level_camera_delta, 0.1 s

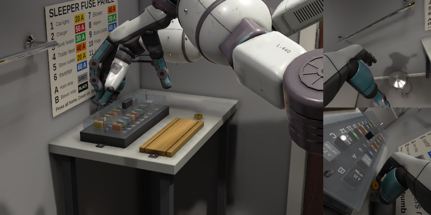R -193 565 1700, -31 94 13, -40 0 -92, 21, tips 22 29 153, 22 88 154, 9 54 92. L -63 308 1112, 0 100 0, 100 0 1, 119, tips 21 13 152, 30 -130 154, 6 -130 154. Base. Camera 1408, 0 31 95, 100 1 0

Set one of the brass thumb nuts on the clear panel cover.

R500503500500500500496t500502500i500498500m500501500 L500500500 B500500500
